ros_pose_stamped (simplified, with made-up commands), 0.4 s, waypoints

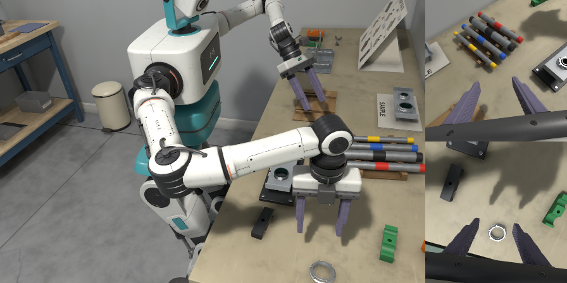R 491 -417 947, 0 1 -100, 100 7 0, 73. L 461 98 978, 48 -35 -80, -58 -81 0, 70. Base. Camera 453 -966 1584, -27 77 -58, 96 26 -10
right_pose: {position: {x: 0.4913, y: -0.4168, z: 0.9466}, orientation: {x: -0.681, y: -0.733, z: -0.001, w: 0.003}}
right_gripper: {position: 0.0730}
left_pose: {position: {x: 0.4612, y: 0.0978, z: 0.9779}, orientation: {x: 0.905, y: -0.289, z: 0.298, w: 0.096}}
left_gripper: {position: 0.0697}
base: {forward: 0.0000, left: 0.0000, turn_left: 0.000}

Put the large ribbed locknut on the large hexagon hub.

right_pose: {position: {x: 0.5083, y: -0.4671, z: 0.9332}, orientation: {x: -0.480, y: -0.877, z: -0.002, w: 0.000}}
left_pose: {position: {x: 0.4612, y: 0.0979, z: 0.9777}, orientation: {x: 0.905, y: -0.289, z: 0.298, w: 0.096}}
